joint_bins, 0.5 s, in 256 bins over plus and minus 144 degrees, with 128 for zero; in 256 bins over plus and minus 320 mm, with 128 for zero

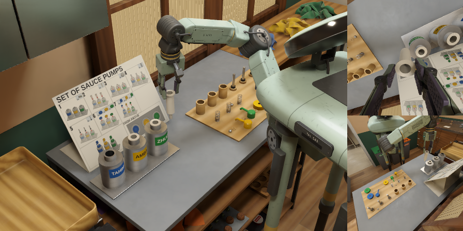R joints 19 124 -62 98 -59 110 -82, 551 264 270, 14 -2 -99, 12 99 -1, 39. Torso joints 610. Base. Camera -486 831 1042, 70 -39 -60, -50 -86 -3

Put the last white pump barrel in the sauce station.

106 128 121 114 122 128 114 74 128 128 128 128
